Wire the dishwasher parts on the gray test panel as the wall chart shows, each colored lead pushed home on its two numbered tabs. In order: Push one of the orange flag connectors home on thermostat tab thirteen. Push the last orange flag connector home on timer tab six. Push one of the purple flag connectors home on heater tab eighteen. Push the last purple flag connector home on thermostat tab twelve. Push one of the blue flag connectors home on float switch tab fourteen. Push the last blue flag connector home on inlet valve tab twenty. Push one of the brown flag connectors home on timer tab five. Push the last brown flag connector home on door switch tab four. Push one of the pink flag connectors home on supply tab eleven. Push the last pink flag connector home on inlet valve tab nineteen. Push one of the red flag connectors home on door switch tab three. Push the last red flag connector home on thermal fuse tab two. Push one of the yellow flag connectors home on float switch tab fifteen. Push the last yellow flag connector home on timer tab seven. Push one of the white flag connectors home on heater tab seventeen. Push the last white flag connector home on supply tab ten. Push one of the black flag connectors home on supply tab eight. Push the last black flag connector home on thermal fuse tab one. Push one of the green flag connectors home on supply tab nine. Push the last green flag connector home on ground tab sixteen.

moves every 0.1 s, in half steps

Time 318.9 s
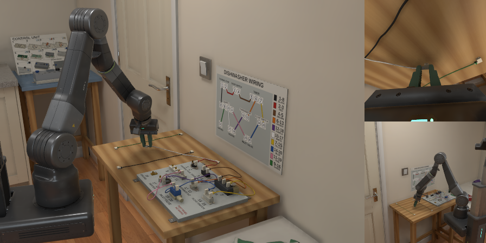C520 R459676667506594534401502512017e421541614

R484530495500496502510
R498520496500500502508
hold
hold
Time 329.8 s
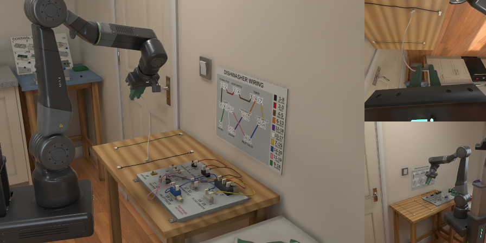C520 R455614635462578549421500439017e402525571

R593558444502504502500
R593562440504506504500
R591568436506506503500
R584570432506508503500
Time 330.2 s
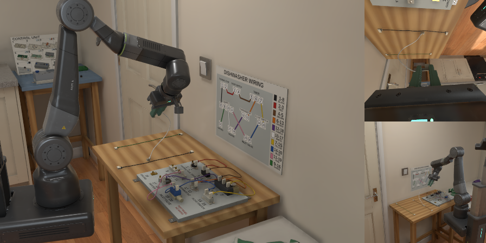C520 R475628622461575554419500441017e422529576

R576574429508510505500
R555578421510512505500
R528582413511512507500
R490578411508510505500
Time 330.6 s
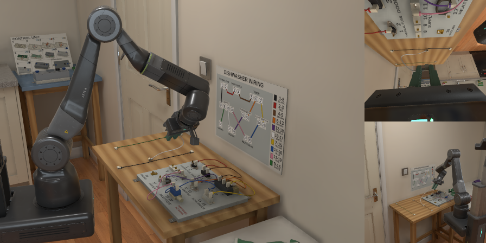C520 R487645605462568562414500448017e443537572

R460574415506508503500
R456568434506506501500
R464566455504504502500
R480554478
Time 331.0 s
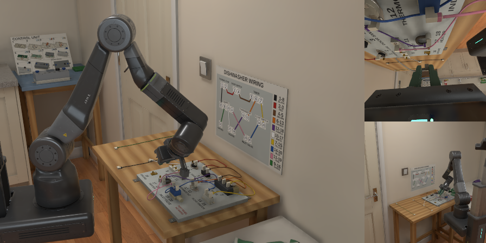C520 R480660590464564568412501453017e453543564

R493540495
R498520500
R498506500
hold
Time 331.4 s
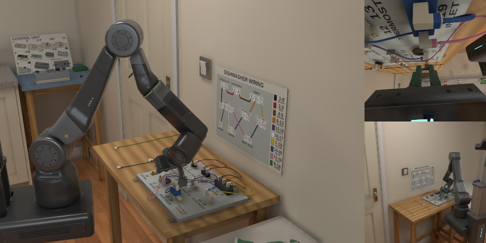C520 R479666590464564568412501453017e457546563

hold
hold
hold
R498498502
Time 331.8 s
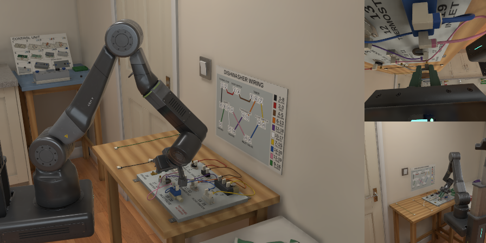C520 R479666590464564568412501453017e457546563

R496498502
hold
hold
R498498500
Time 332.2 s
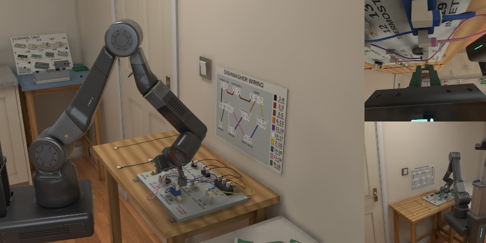C520 R479666590464564568412501453017e457545563

hold
R498502500
R500508498
R500512496
R500512498
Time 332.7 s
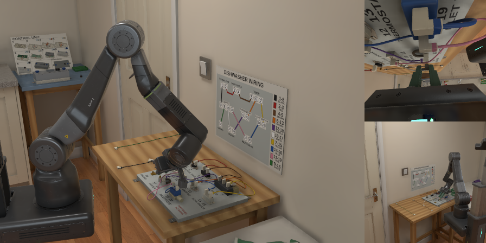C520 R479667589464564568412500453017e458547563

R498512500
R498512500
R498510500
hold
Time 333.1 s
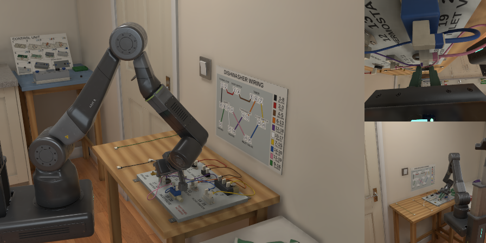C520 R479669589464564568412501453017e460548563

hold
hold
R498502500
R498500500496500498510
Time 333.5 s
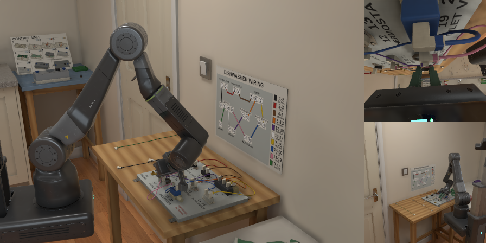C520 R479669589464564568412501453017e460548563

R498500502498500498509
hold
hold
R498496500496500498500
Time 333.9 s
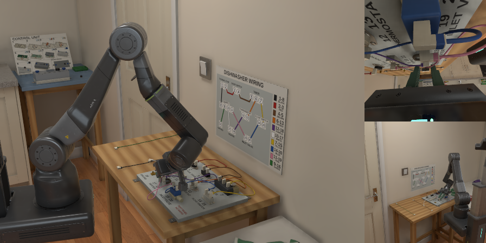C520 R479670589464564568412501453026e460548563

R496494500479500490500
R496490502462500481500
R494486505452500474500
R496488504445500471500
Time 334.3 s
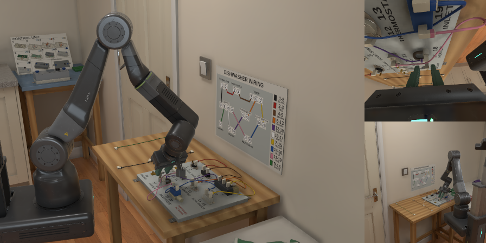C520 R479668590473583550412500453026e447539570

R503494508439500469500
R511500509437500467500
R513500511447500471500
R509500509462500477500
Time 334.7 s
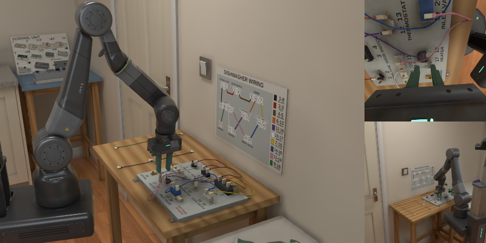C520 R480667591492599514412499453026e431533581

R505506506479500488500
R502512502492500495500
R500512498
R498514496
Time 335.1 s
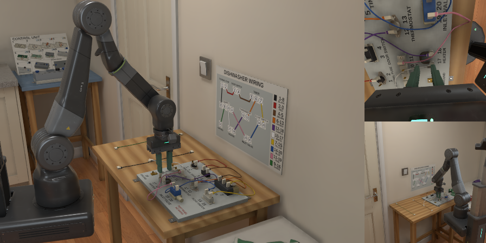C520 R482668593500600500412500453026e430533584

R498518498
R500520498
hold
hold
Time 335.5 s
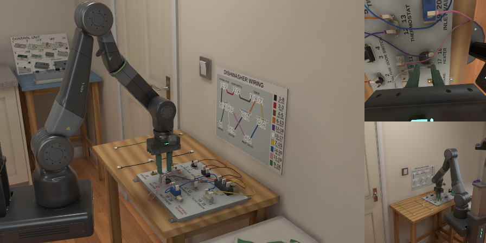C520 R481669593500600499412500453026e431534585

hold
R500492498
R498474500500502498500
R495466512494506497500
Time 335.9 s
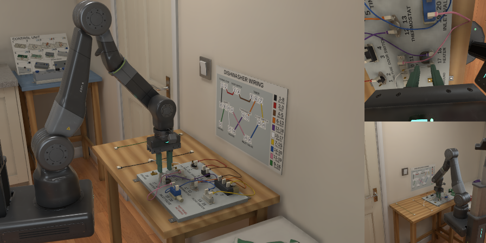C520 R481667593500600499411500454026e429533584

R491472529487512493500
R488486541481516492500
R486496547477520490500
R485502556475522490500
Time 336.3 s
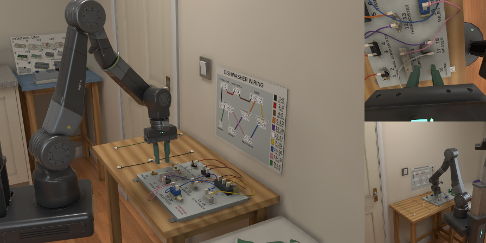C520 R479663601505599486407500464026e424532589

R484502564471526491500
R481500576465532491500
R478500586457536492500
R476504594453538494500
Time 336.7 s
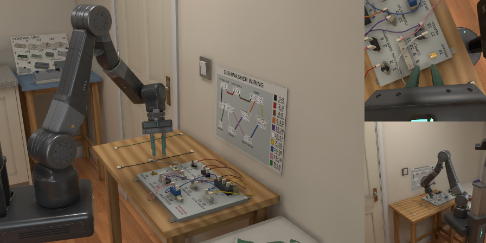C520 R475663617506591458401500486026e426539607

R475510599452540498500
R474520597452540502500
R476528590454540506500
R478536572461534508500
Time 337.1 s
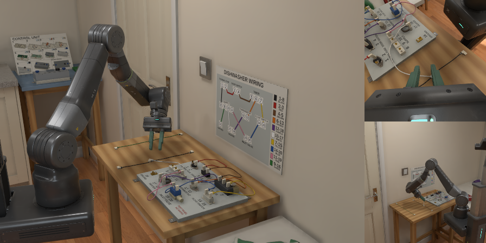C520 R470667639489570429401500515026e432559634

R480540548470526507500
R485538515484514505500
R491530493
R497516488
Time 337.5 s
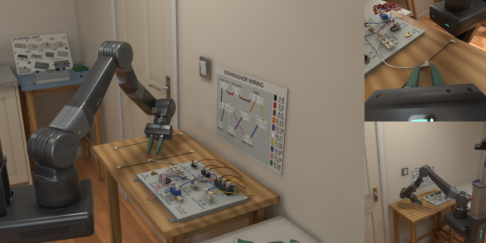C520 R467675645479559422404500527026e436573644

R499504494
hold
R498498498500502500500
hold
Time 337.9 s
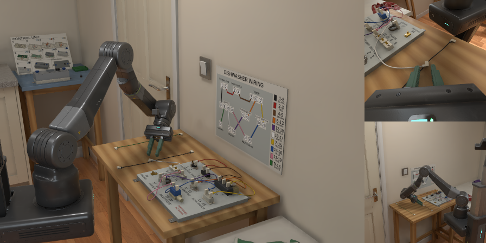C520 R467676644478559422404500528026e437573644

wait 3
R500500496
hold
R500498496
hold
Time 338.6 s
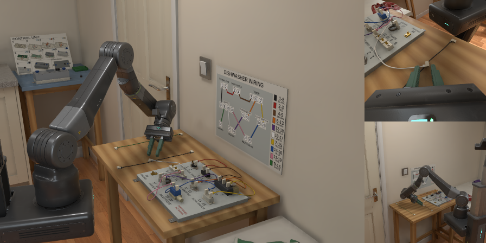C520 R467676644478559422404500528026e437573644

hold
hold
R495504488502496504500
R490508481503494508500
R492508481503496506500
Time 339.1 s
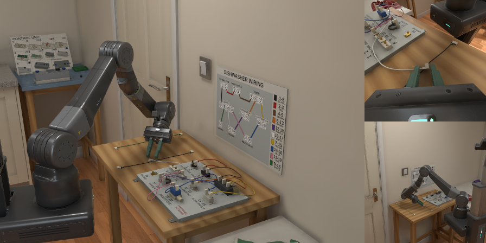C520 R466677641478559422403496525026e437573644

R495508484
R495506488
R495504492
R498502496
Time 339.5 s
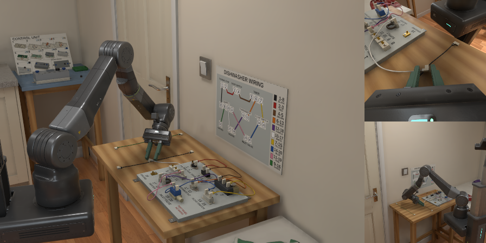C520 R465679639478559422403496525026e437573643

hold
R500498498500500500474
hold
hold
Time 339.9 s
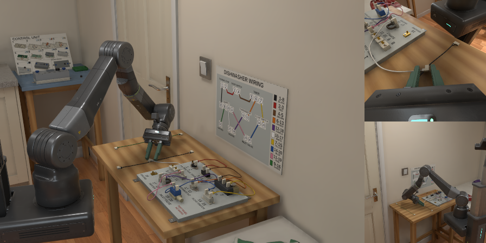C520 R465679639478559422403496525024e437573643

hold
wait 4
R498500498500500500510
R498500498500500500508
hold
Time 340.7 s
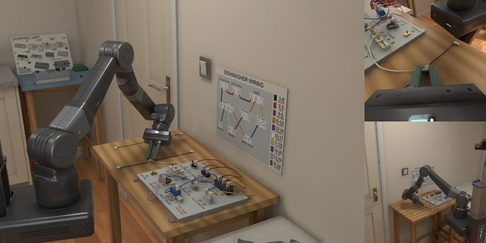C520 R465679639478559422403496525023e437573644

hold
R500494502
R503488508
R503486514
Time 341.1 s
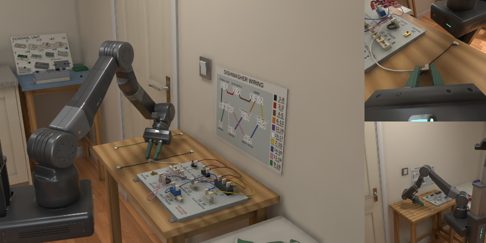C520 R466678640477559422403496525025e437573644

R503486516
R503488512
hold
hold
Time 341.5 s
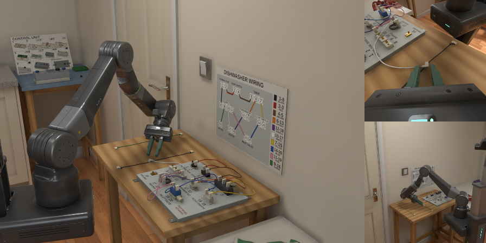C520 R466676643478559422403496525025e437573644

hold
R497502488514502503500
R494506480526504504500
R494506478520502502500
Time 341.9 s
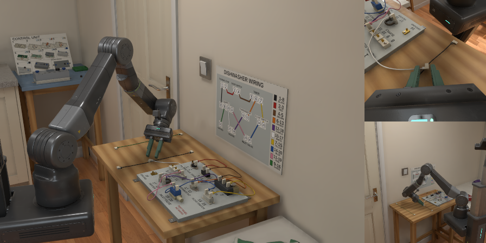C520 R466677641475567430404491526025e437569640

R495508486
R497508492
R497506492
hold
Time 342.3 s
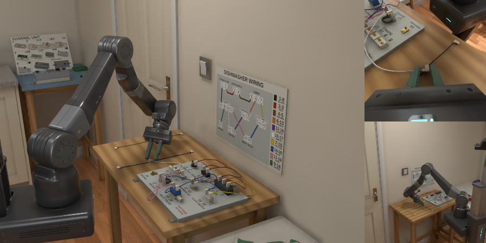C520 R465679639475568431404491525025e437568639

hold
R498498498500500500475
hold
hold
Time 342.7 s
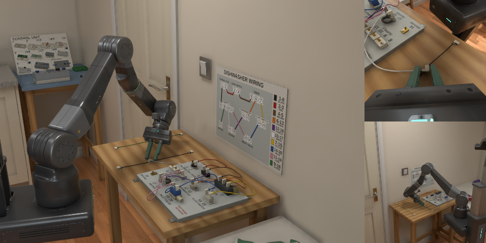C520 R465678639475568431404491525025e437568639

R500498498
hold
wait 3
R502476498
R510450495504500498500
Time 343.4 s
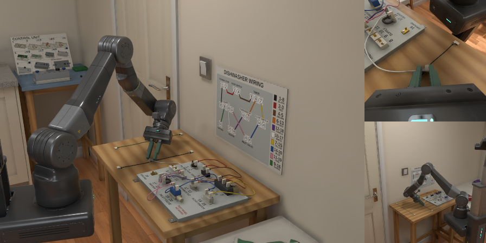C520 R466677639475567430404491525017e437567638

R525428490516496497500
R541414482530492495500
R556402477545488492500
R566396474553486491500
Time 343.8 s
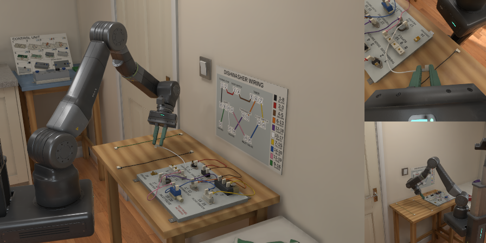C520 R474659636481582446402490518017e433550622

R569394466553484491500
R567396458548484494500
R561398446538484495500
R557400437530484495500
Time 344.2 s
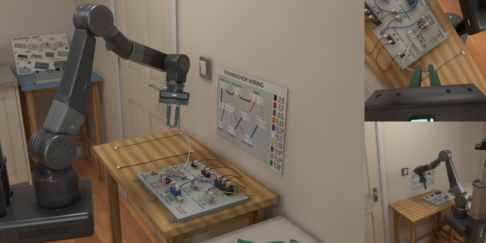C520 R489636627490597476401490503017e427535597

R552402427524484498500
R549410421520484498500
R553436417522480498500
R557470417528474498500
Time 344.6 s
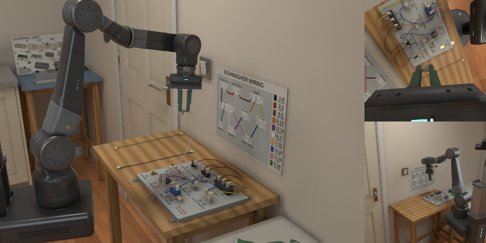C520 R501618611493600493401493488017e423531583

R551532439532472499500
R539590468536474503500
R521622488539476505500
R499626494541478506500
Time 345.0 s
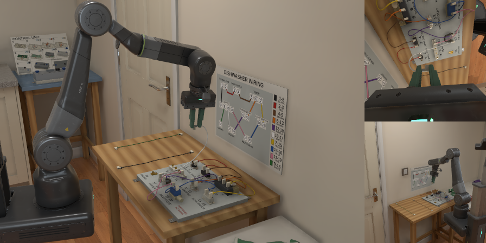C520 R509630602491598515405496469017e433534579

R466616497543480512500
R440604497546484516500
R436588498539488515500
R446572499529490511500
